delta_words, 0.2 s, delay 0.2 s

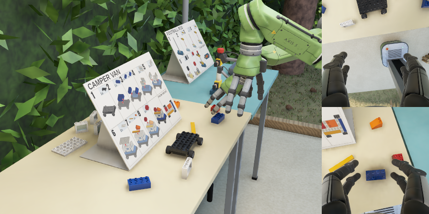R 225 560 1300, -45 83 33, 59 0 81, 77, tips 18 -47 147, 18 46 147, -18 46 147, -18 -46 147. L 252 410 969, 0 100 0, 59 0 81, 126, tips 18 74 147, 18 -74 147, -18 -74 147, -18 74 147. Base. Camera 629, 0 40 92, 100 0 0

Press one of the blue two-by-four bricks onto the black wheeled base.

R left 1 down 10 ccw 4 tipleft 1 open 1t500500500i500500500m500500500r500500500 L right 0 tipaway 0
